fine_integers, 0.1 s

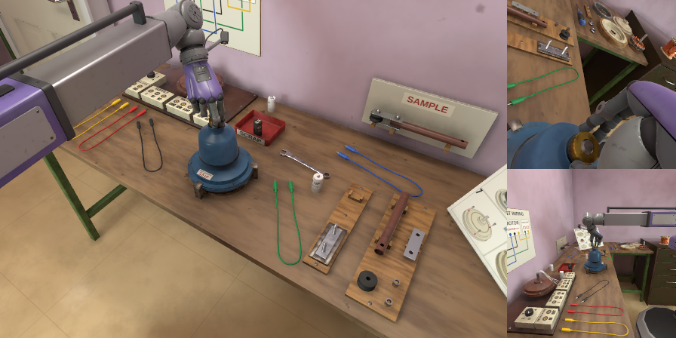R 729 -14 199, 2 0 -100, -55 -83 -1, 29, tips 15 24 122, 25 68 123, 6 68 123, -8 29 65, -17 31 57. Camera 220 -477 696, 59 41 -70, 56 -83 -1
72936,-1397,19897,-30050,9060,-334,2927,1539,2376,12200,2507,6791,12346,602,6815,12260,-796,2863,6462,-1702,3116,5661

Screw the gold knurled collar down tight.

72999,-1426,19890,-30934,5352,-451,3119,1539,2179,12200,2503,6985,12344,602,7015,12259,-868,2865,6438,-1615,3107,5743
